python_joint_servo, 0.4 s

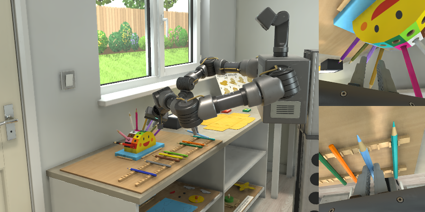R joints 92 37 -110 101 -67 19 -3, 450 -229 64, -30 21 -93, -40 -91 -8, 9. L joints 71 13 -72 78 -47 -21 55, 670 -66 152, 44 -62 -65, 90 30 32, 22. Torso joints 670. Base. Camera 284 1664 614, 19 -96 -20, -98 -19 -2
right.servo_j([1.597, 0.639, -1.923, 1.765, -1.177, 0.326, -0.048])
right.gripper.move(0.009)
left.servo_j([1.246, 0.220, -1.254, 1.367, -0.816, -0.361, 0.960])
left.gripper.move(0.022)
torso.move(0.670)
base.move(0.000, 0.000, 0.000)

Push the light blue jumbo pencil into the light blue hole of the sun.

right.servo_j([1.663, 0.697, -1.852, 1.915, -1.112, 0.069, 0.058])
right.gripper.move(0.000)
left.servo_j([1.269, 0.335, -1.212, 1.637, -1.161, -0.413, 1.463])
